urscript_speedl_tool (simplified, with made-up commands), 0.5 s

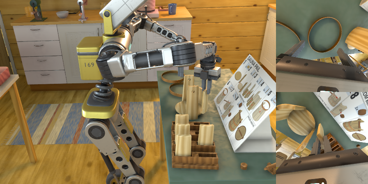R 302 608 1125, 3 100 -3, 83 -4 -56, 12. L 238 697 1508, -1 92 -39, -3 -39 -92, 110. Base. Camera 1581, -2 47 88, 100 4 0

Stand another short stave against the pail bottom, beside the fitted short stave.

right: speedl(in_tool([0.147, -0.018, 0.054, -0.03, 0.05, -0.98]), a=5)
right: rq_move(255)
left: speedl(in_tool([0.000, 0.000, 0.000, 0.00, 0.00, 0.00]), a=5)
left: rq_move(0)
set_base([0.000, 0.000, 0.000])
